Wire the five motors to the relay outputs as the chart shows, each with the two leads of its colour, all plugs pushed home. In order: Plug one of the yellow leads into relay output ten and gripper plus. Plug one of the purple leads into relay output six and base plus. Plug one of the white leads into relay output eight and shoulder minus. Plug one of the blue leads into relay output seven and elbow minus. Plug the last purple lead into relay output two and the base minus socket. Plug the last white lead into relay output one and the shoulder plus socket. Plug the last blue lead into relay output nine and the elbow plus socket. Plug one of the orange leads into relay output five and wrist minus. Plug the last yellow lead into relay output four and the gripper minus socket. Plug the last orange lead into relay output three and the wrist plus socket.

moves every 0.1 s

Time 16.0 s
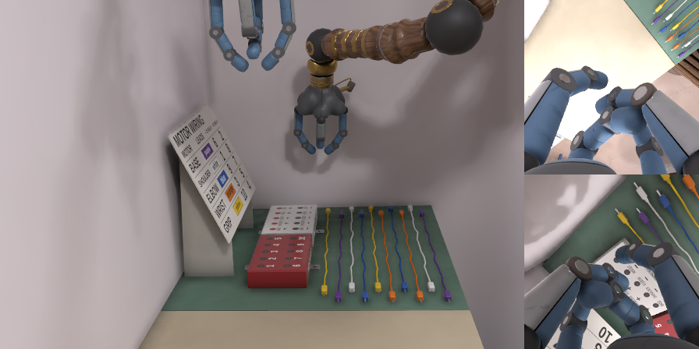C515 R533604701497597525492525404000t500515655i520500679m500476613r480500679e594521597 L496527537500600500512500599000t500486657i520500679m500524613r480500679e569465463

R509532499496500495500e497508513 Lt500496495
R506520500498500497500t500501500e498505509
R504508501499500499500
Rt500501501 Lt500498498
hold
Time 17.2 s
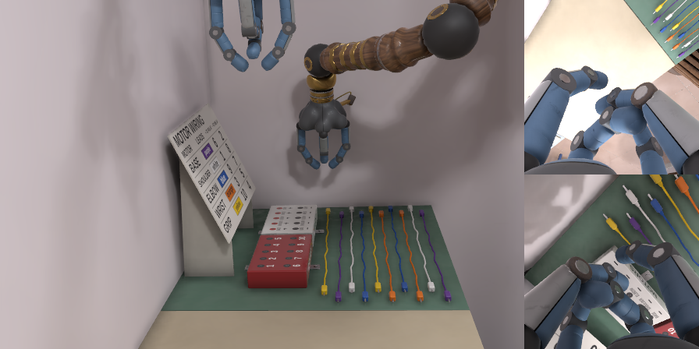C515 R535611700501597523493523403000t500515655i520500679m500476613r480500679e593524600 L496526537500600500512500599000t500487659i520500679m500524613r480500679e569465463

Lt500497496
Rt500502499 Lt500496495
Re506511505 Lt500496495
Rt500501500e515524509
Rt500501500e519528512
Rt500501501e518527514 Lt500498498
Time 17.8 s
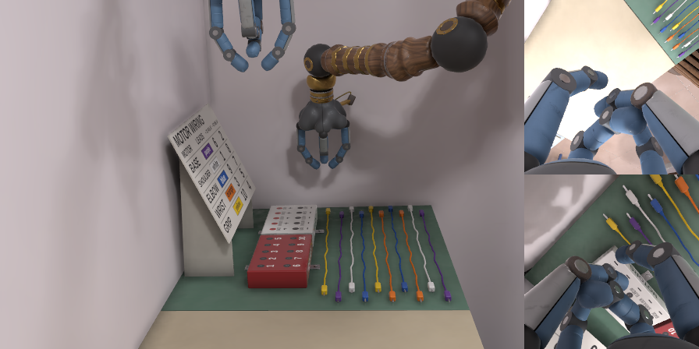C515 R535611700502597523493523403000t500514657i520500679m500475613r480500679e599532603 L496526537500600500512500599000t500485655i520500679m500524612r480500679e569465463

Re518527516
Rt500502499e517526518 Lt500499499
Rt500504495e517524519 Lt500499500
Re516522520
Rt500504495e515521521 Lt500499500
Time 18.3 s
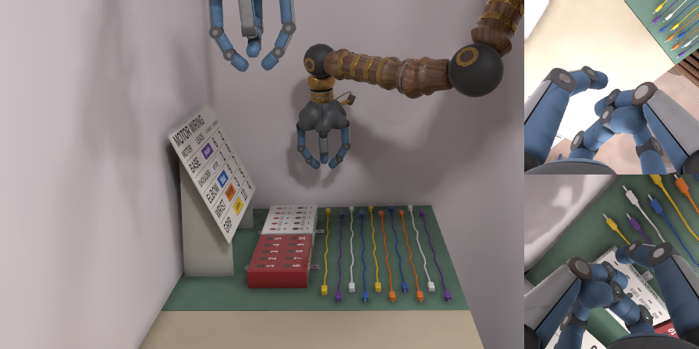C515 R535611700502597523493523403000t500514657i520500679m500476613r480500679e610546613 L496526537500600500512500599000t500485656i520500679m500524613r480500679e569465463

Re515520522 Lt500499501
Re514518523
Re513516524
Re512515524 Lt500497496
Rt500502499e511514524 Lt500496495
